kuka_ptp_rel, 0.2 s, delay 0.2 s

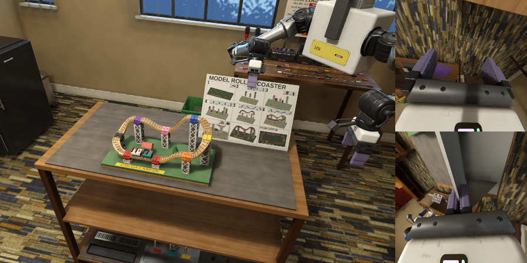R joints 54 28 -53 113 55 -89 110, 519 -59 256, 34 36 -87, -60 -63 -49, 3. L joints 68 63 -65 88 80 -95 -21, 538 459 249, 0 0 -100, -69 -72 0, 94. Torso joints 420. Base. Camera 1357 733 782, -47 -66 -58, -84 54 6

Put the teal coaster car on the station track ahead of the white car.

R: PTP_REL {A1 -0.03, A2 0.05, A3 -0.04, A4 -0.22, A5 0.02, A6 0.13, A7 -0.38}
R: GRIP(0.1)
